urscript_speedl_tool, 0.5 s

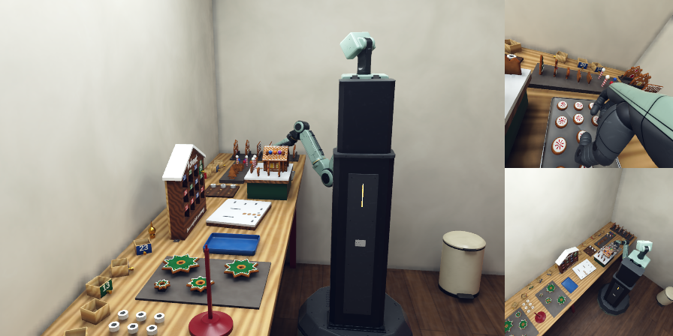R 125 686 2464, -15 97 -18, -77 0 64, 26, tips 22 25 129, 22 88 130, 8 52 89, -13 49 80. Base. Camera 1611, -1 28 96, 100 2 0

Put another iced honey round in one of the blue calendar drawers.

speedl(in_tool([-0.005, 0.000, 0.020, 0.00, 0.00, 0.00]), a=5)
rq_move(198)
set_thumb([0.000, 0.000, 0.000])
set_index([0.000, 0.000, 0.000])
set_middle([0.000, 0.000, 0.000])
set_ring([0.000, 0.000, 0.000])
set_base([0.000, 0.000, 0.000])
